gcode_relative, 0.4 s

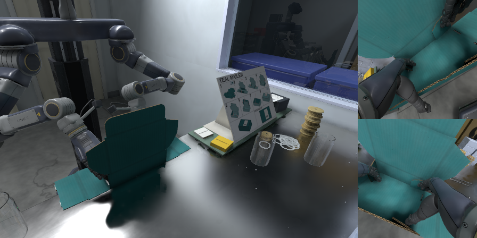R 479 -92 800, 2 34 -94, 100 -5 0, 96, tips 15 -10 124, 21 106 124, 4 104 126, -13 107 121, -28 103 103. L 453 71 771, -12 1 -99, -99 5 12, 96, tips 16 20 119, 21 -113 120, 4 -114 121, -13 -114 117, -29 -111 97. Base. Camera 1018 -271 1275, -63 60 -49, 67 74 5

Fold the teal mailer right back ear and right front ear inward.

T1 G91 G1 X-4.0 Y-45.2 Z6.2 A-6.5 B0.4 C-0.1 S96.0
T1 M100 (thumb) 0.5 -1.6 -0.5
T1 M100 (index) 0.1 1.2 -0.7
T1 M100 (middle) 0.3 -0.4 -0.4
T2 G91 G1 X-0.1 Y-0.1 Z0.1
T2 M100 (thumb) -0.8 0.1 0.9
T2 M100 (ring) 0.8 -0.7 0.9
